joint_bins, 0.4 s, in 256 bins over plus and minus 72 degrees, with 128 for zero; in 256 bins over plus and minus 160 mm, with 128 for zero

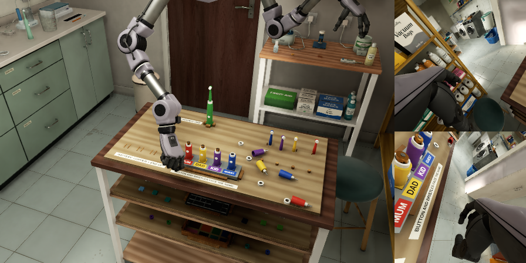R joints -29 34 85 4 -33 21, 252 -561 94, -20 -28 -94, 98 -14 -16, 12, tips 15 28 108, 23 65 110, 5 43 74, -11 40 66, -27 38 59. L joints 24 2 120 2 -107 1, 520 278 461, 0 0 -100, -100 0 0, 96, tips 15 12 123, 26 -105 124, 5 -106 125, -16 -106 122, -40 -102 103. Torso joints 781. Base. Camera 975 -1224 953, -54 61 -58, 75 66 0

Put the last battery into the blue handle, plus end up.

117 136 130 188 142 95 30 128 128 128 128 128 128 128 128 128 128 128 128 128 128 128 128 128 128 128 128 128 255 128 128 128 128 128 128 128 128 128 128 128 128 128 128 128 128 128 128 128
